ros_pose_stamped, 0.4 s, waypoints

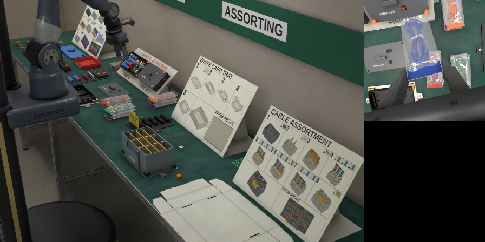R 432 81 240, 24 4 -97, 15 -99 -1, 56. Base. Camera -443 -1992 1000, 45 78 -44, 87 -50 0
pose: {position: {x: 0.4320, y: 0.0812, z: 0.2403}, orientation: {x: -0.990, y: -0.076, z: -0.122, w: 0.013}}
gripper: {position: 0.0555}
base: {forward: 0.0000, left: 0.0000, turn_left: 0.000}

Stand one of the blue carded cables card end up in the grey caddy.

pose: {position: {x: 0.4099, y: -0.0709, z: 0.2388}, orientation: {x: -0.998, y: -0.069, z: 0.004, w: -0.001}}
gripper: {position: 0.0532}
